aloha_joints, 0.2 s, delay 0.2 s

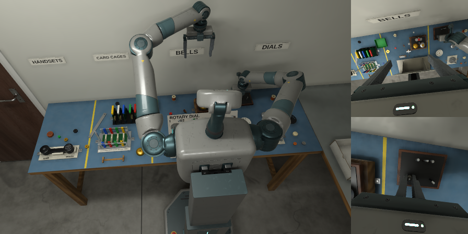R joints 85 41 -119 82 -94 54 -136, 668 -337 34, 8 0 -100, 0 -100 0, 15. L joints 118 9 -95 73 -64 98 -115, 626 -15 521, 0 0 -100, 0 -100 0, 128. Torso joints 910. Base. Camera -429 167 1421, 58 -2 -81, -7 -100 -2
[2.055, 0.153, -1.650, 1.268, -1.114, 1.709, -2.014, 1.00, 1.475, 0.721, -2.073, 1.429, -1.634, 0.935, -2.374, 0.11, 0.910, 0.000, 0.000, 0.000]

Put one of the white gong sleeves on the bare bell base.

[2.055, 0.152, -1.651, 1.265, -1.115, 1.710, -2.016, 1.00, 1.472, 0.715, -2.075, 1.422, -1.631, 0.939, -2.376, 0.20, 0.910, 0.000, 0.000, 0.000]
